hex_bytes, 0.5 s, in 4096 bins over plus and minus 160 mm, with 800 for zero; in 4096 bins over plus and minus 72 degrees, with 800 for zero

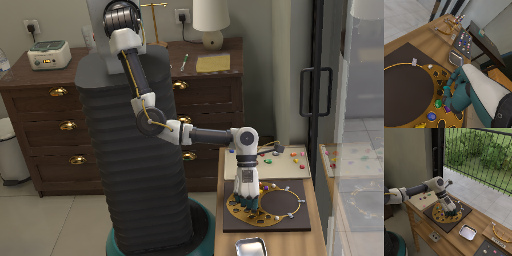R 86 1054 1136, 0 100 1, -10 1 -99, 1, tips 18 34 106, 19 56 108, 7 44 65, -10 41 58, -21 41 52. Base. Camera 1086, -6 54 84, 99 10 0

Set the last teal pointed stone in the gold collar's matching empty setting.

7D18DA872805803889FF5800800800800800800800800800800800800800800800800800800
